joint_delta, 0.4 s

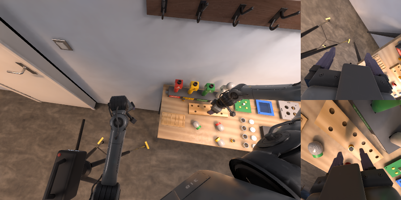R joints 1 80 -61 90 -30 -9 72, 197 -551 87, 0 1 -100, 30 -95 0, 53. L joints 15 -4 -39 90 12 -99 27, 462 -12 241, 12 0 -99, 0 -100 0, 94. Torso joints 712. Base. Camera 207 -30 969, 31 -19 -93, -53 -85 0

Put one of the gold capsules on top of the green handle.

R550500435496516500508500 L501500500503500496500500 T498 B500500500
